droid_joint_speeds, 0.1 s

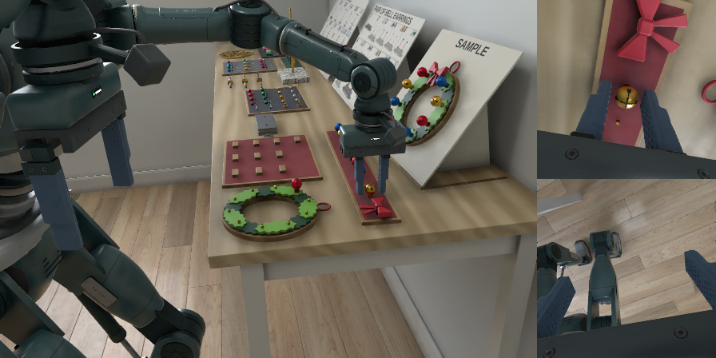R joints 115 79 -88 136 -67 105 -120, 281 -289 1045, 0 0 -100, 0 -100 0, 110. L joints 87 22 -104 63 94 -75 -41, 578 157 832, 0 1 -100, -99 -15 0, 31. Torso joints 361. Base. Camera 503 -670 1253, -13 89 -43, 99 11 -7

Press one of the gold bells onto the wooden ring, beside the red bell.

[0.01, 0.00, 0.00, 0.01, 0.01, 0.00, 0.01, 0.00, 0.00, 0.01, 0.00, 0.02, 0.00, 0.00, 0.01, 0.72, -0.001, 0.000, 0.000, 0.00]
